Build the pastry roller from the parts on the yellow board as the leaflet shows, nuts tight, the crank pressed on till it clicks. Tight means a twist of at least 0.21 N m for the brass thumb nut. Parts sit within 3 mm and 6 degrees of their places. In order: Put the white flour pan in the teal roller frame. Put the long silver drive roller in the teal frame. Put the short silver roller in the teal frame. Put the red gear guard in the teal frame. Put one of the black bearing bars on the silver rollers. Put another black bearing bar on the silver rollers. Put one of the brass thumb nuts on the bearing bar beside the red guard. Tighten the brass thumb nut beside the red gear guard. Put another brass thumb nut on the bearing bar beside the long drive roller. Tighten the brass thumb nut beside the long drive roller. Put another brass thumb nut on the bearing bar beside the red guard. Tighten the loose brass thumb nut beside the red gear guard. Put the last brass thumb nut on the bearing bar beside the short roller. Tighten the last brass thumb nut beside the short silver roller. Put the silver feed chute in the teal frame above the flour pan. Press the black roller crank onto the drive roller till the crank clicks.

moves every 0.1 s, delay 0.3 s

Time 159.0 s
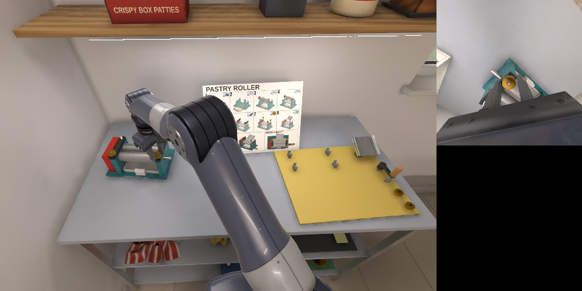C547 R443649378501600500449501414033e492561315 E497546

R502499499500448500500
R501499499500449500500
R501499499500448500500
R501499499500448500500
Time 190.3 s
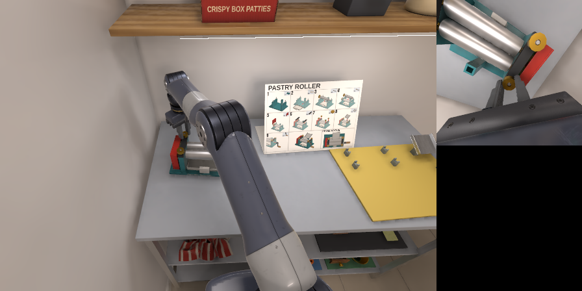C547 R465650405500600500427500431025e501573331 E497546

hold
hold
R500499499500496500500
R500499499500478500500
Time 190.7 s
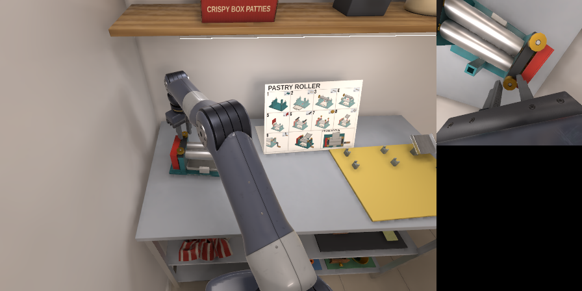C547 R465650405500600500427500432033e501573331 E497546

R501499499500459500500
R501499499500450500500
R501499499500449500500
R501499499500448500500
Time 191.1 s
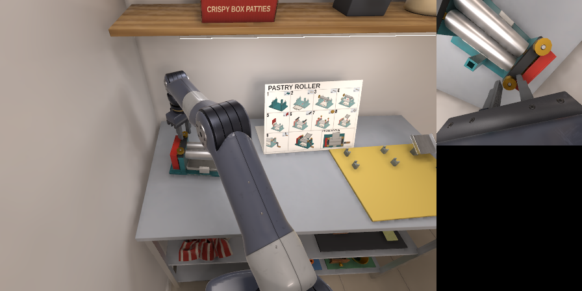C547 R465650405500600499453500412033e501573331 E497546

R501499499500448501500
R501499499500448501500
R501498500501448500500
R501498499501449500500
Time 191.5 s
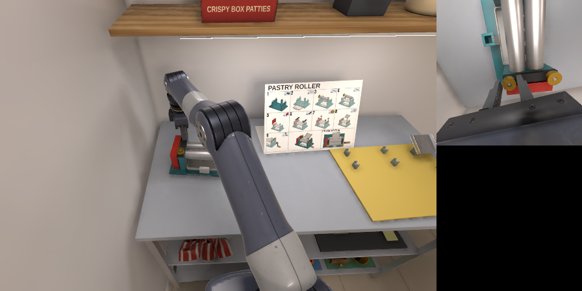C547 R465650405500600499529499404033e501573331 E497546

R501499499500448500500
R501499499500449500500
R501499499500449500500
R501499499500448500500
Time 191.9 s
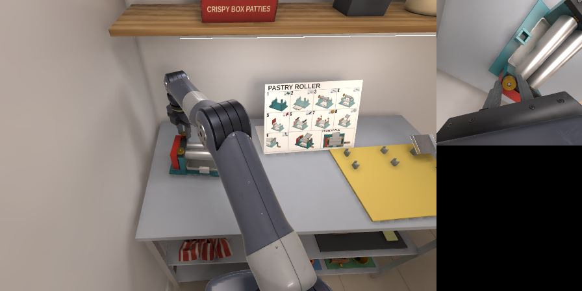C547 R465649405500600500583500444033e501573331 E497546

R501499499500448500500
R501499499500449500500
R501499499501448500500
R501499499501448500500
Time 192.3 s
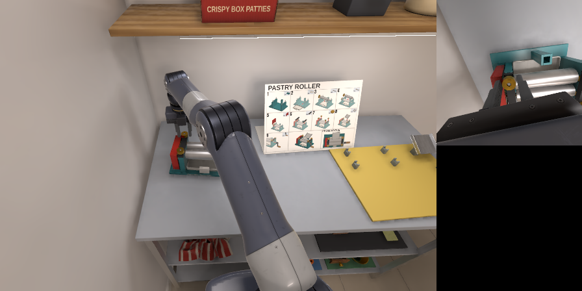C547 R465650406500600499598500519033e501573331 E497546

R501499499500449500500
R501499499500449500500
R501499499500448500500
R501498499500448500500
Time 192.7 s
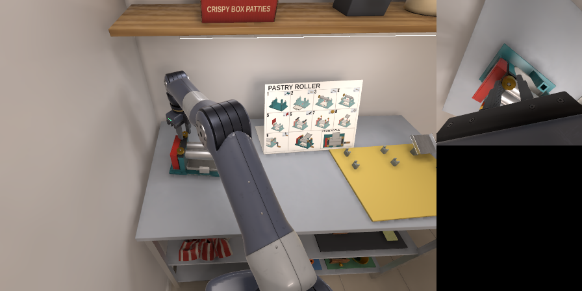C547 R465650406500600500548500588033e501573331 E497546

R501499499501449500500
R501499499501448500500
R501499499500449500500
R501499499500448500500
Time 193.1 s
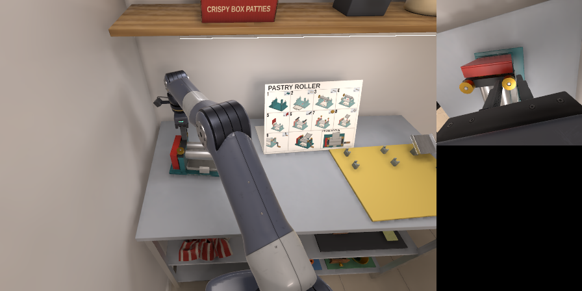C547 R465650405500600500471500596033e501573331 E497546

R501499499500448500500
R501499499501448500500
R501499499501452500500
R501498499500471500500
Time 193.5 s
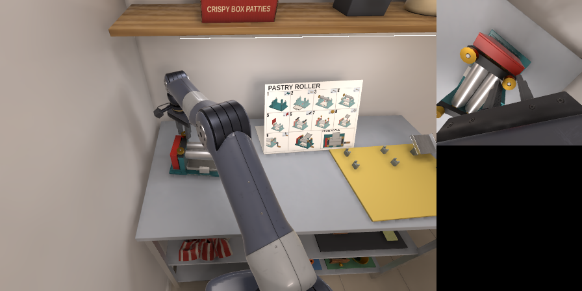C547 R465650405500600499412501548033e501573331 E497546

R501499499500490500500
hold
R501499499500500500467
hold
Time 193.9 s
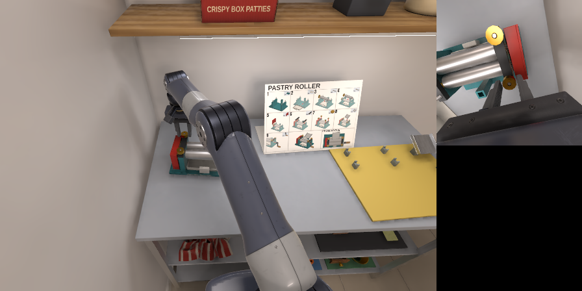C547 R465650405500600500400500503033e501573331 E497546

hold
hold
R502499499500504500500
R502499499500523500500
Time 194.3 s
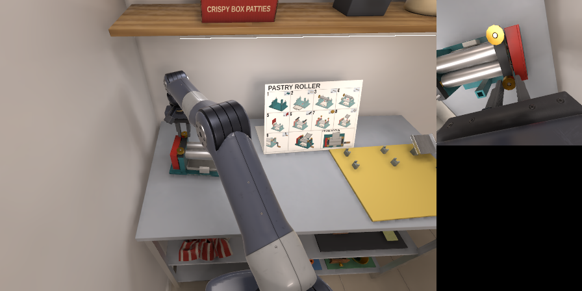C547 R465650405500600500400500503025e501573331 E497546

R502499499500544500500
R502499499500554500500
R501499499500554500500
R501499499500555500500
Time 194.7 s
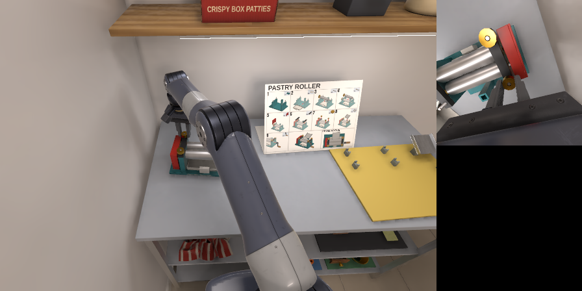C547 R465650405500600500407501537025e501573331 E497546

R501499499500555500500
R501498499500555500500
R501498499500554500500
R501498499500555500500
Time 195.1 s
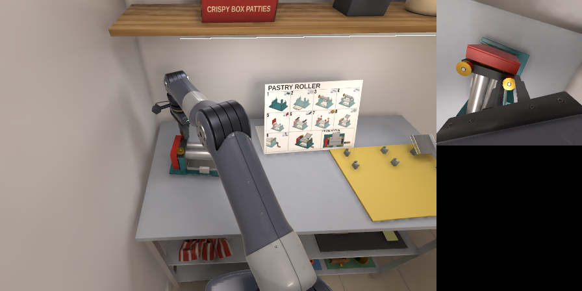C547 R465650405500600500465501594025e501573331 E497546

R501498499500555500500
R501498499500555500500
R502498499500555500500
R502498500500555500500
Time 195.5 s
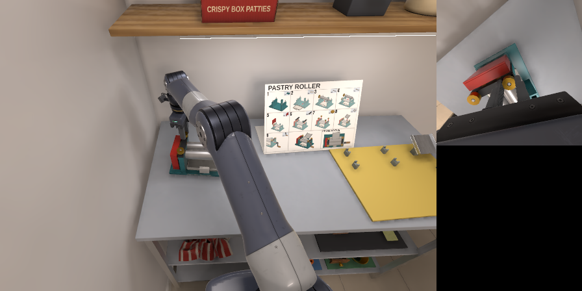C547 R465650405500600500546500589025e501573331 E497546

R502498500500555500500
R501498500500555500500
R501498500500555500500
R502498500500555500500
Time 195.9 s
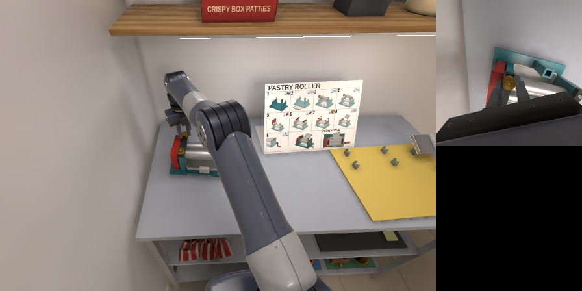C547 R465650405500600499596500526025e501573331 E497546

R502498500500555500500
R502498500500555500500
R502498500500555500500
R502498499500556500500
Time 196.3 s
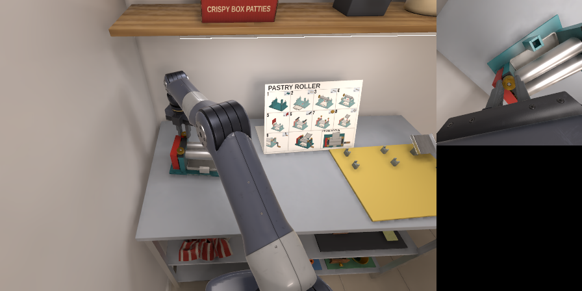C547 R465650405500600499584499446025e501573331 E497546

R502498499500555500500
R502498499500554500500
R502498499500555500500
R502498499500556500500
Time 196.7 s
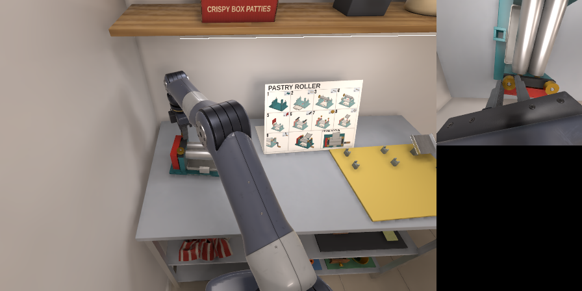C547 R465650405500600500516499401025e501573331 E497546

R502498499500552500500
R502498499500532500500
R502498499500511500500
hold
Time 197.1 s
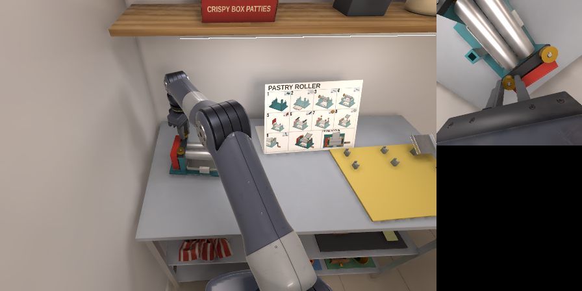C547 R465650405500600500447500415025e501573331 E497546

hold
R502498499500500500510
R502498499500500500508
R501498499500499500500
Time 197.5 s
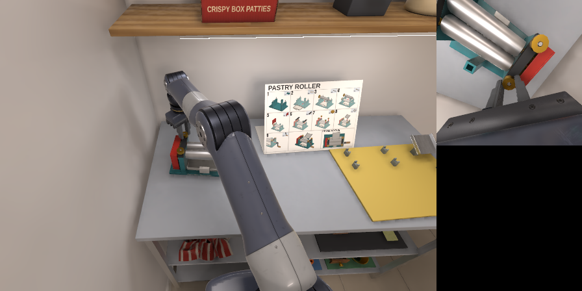C547 R465650405500600500431500427025e501573331 E497546

hold
R501499499500488500500
R501499499500467500500
R501499499500453500500
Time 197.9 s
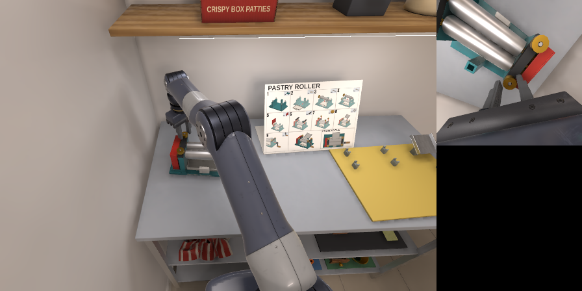C547 R465650405500600500432500427033e501573331 E497546

R501499499500449500500
R501499499500449500500
R501499499500449501500
R501499499500448501500
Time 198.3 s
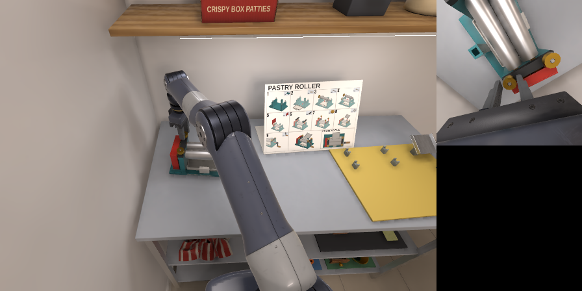C547 R465650405501600500487500401033e501573331 E497546

R501499499500448500500
R501499499501449500500
R501499499500448500500
R502499499500449500500
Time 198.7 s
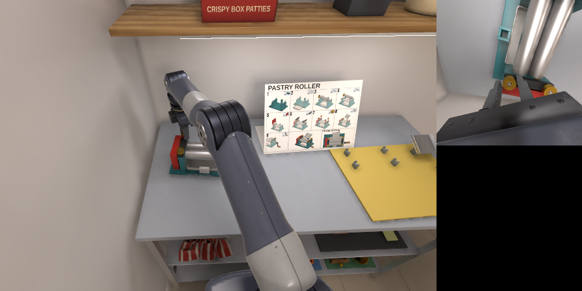C547 R465650406500600499561499420033e501573331 E497546

R501500499500449500500
R501498499500448500500
R501498499500449500500
R501499499500449500500
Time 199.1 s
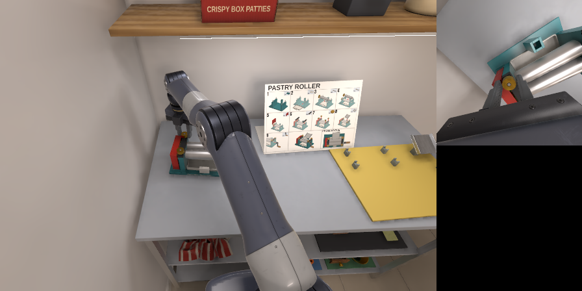C547 R465650405500600500599500487033e501573331 E497546

R501499499500449500500
R501499499501448500500
R501499499501448500500
R501499499500448500500
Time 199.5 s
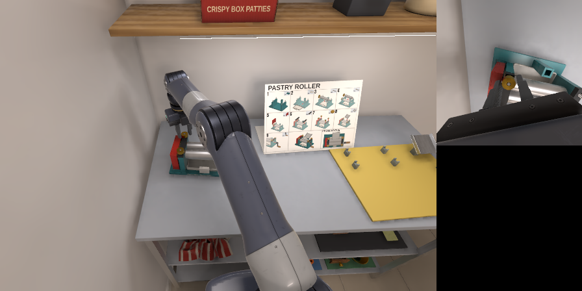C547 R465650406500600499579500561033e501573331 E497546

R501499499500449500500
R501499499500449500500
R501499499500448500500
R501499499500449500500
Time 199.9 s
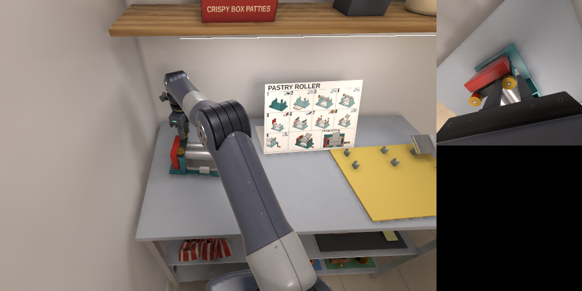C547 R465650406500600500514500599033e501573331 E497546

R501499499500449500500
R501499499500449500500
R501499499501448500500
R501499499501449501500
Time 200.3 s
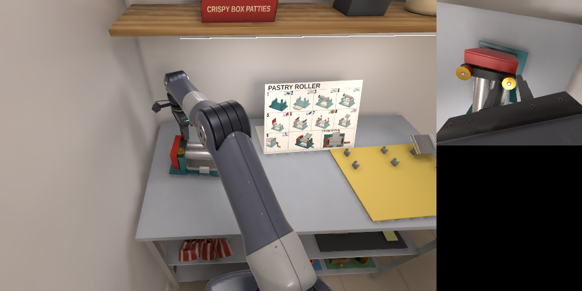C547 R465650405500600499440501580033e501573331 E497546

R501498499500449500500
R501499499500460500500
R501499499500481500500
hold
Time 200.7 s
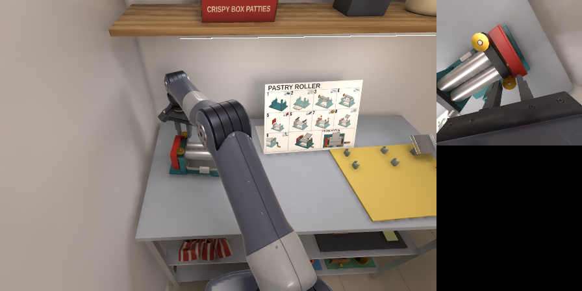C547 R465650406500600500401500513033e501573331 E497546

R501499499
R501499499500500500467
hold
hold
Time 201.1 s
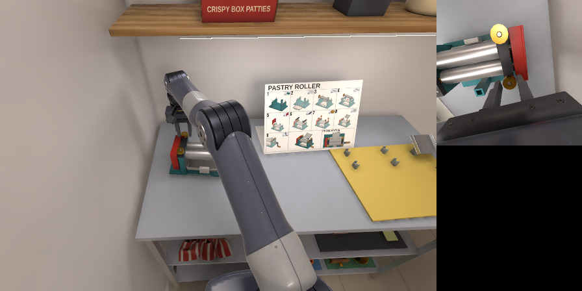C547 R465650405500600500400500497033e501573331 E497546

hold
R502499499500513500500
R502499499500535500500
R502499499500549500500
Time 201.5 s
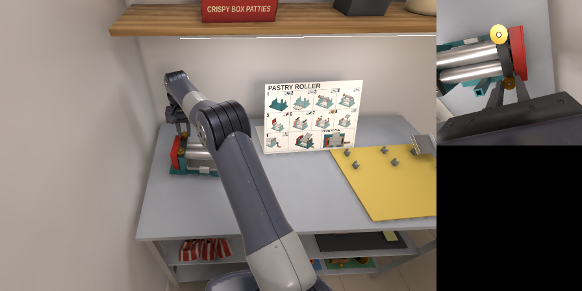C547 R465650405500600499400500496025e501573331 E497546

R501499499500553500500
R501499499500555500500
R501499499500555500500
R502499499500555500500
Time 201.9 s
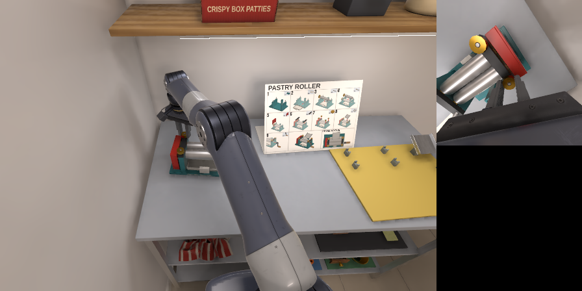C547 R465650405500600499418501557025e501573331 E497546

R502499499500554500500
R502499499500554500500
R502499499500555500500
R502499499500554500500
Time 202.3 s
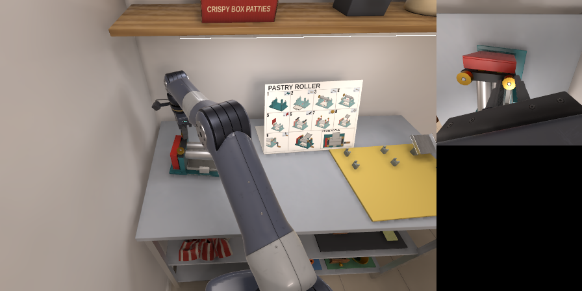C547 R465650405500600500486501599025e501573331 E497546

R502499499500554500500
R502499499500554500500
R502499499500554500500
R502499499500554500500
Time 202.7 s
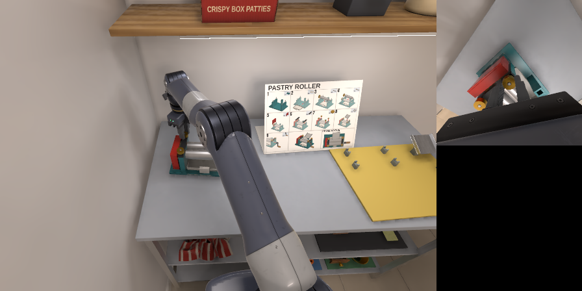C547 R465650405500600500564500577025e501573331 E497546

R502499499500554500500
R502499499500554500500
R502499499500554500500
R502499499500555500500
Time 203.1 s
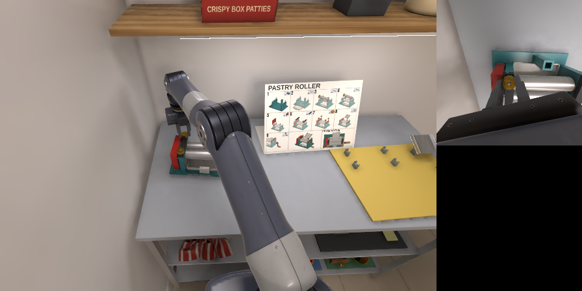C547 R465650405500600500600500505025e501573331 E497546

R502498499500554500500
R502498499500554500500
R502498499500555500500
R502498499500542500500
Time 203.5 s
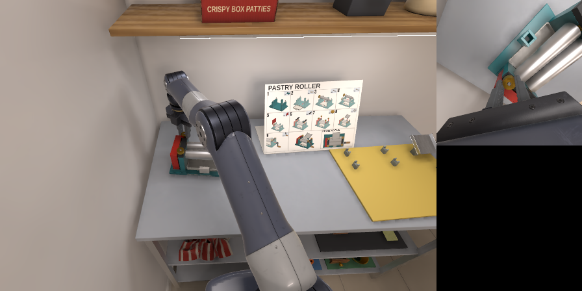C547 R465650405500600500572499431025e501573331 E497546

R502498499500522500500
R501498499
hold
hold
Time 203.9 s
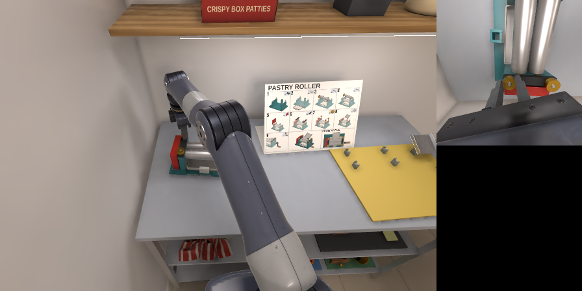C547 R465650405501600500523500403026e501573331 E497546

hold
hold
R502498499
hold
R502498498
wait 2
R502498498500501501510
hold
R502498499500501500500
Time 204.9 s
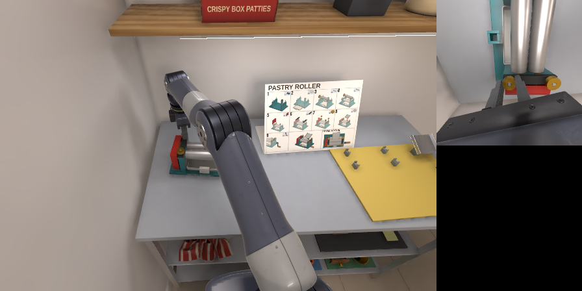C547 R466650405501600500522500402026e501573330 E497546

hold
R501496499
R501486498
R501479497
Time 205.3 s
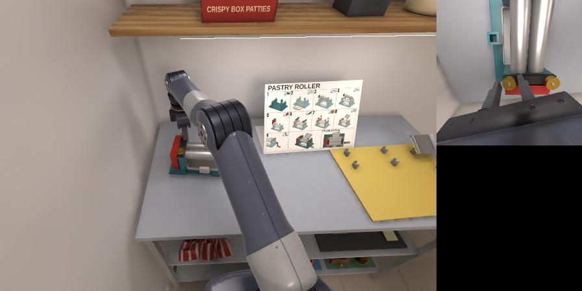C547 R466649405500600500521500402036e501572331 E497546

R503479495
R504484494
R503491496
hold
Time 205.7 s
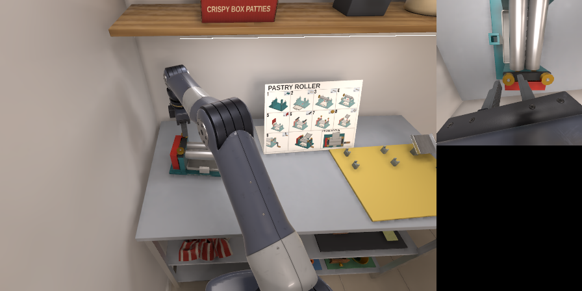C547 R466643405500600500521500402036e502571330 E497546

hold
hold
hold
hold
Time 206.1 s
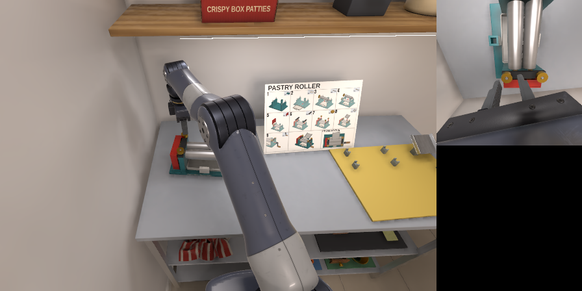C547 R467640404500600500521500402036e502568328 E497546

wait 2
B500498500
B500489500
R502499499 B500476500
B500464499
R503499499 B499454499
B499446499
B500441499
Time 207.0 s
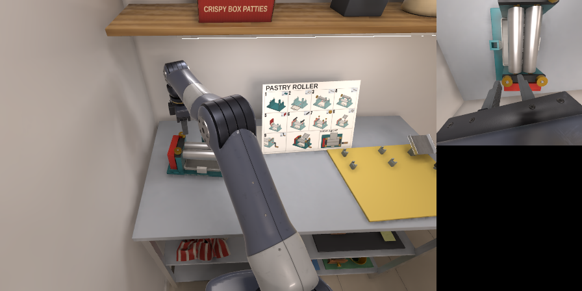C547 R467641404500600500521500402036e506568328 E497546

B500439499
B500438499
B499442498
B499448499
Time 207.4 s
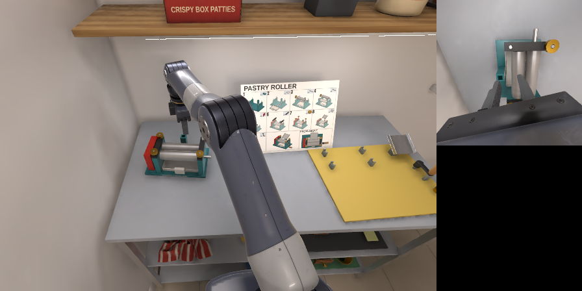C547 R467640404500600500521500402036e506568328 E497546

B500457499
B500467499
B500480499
hold
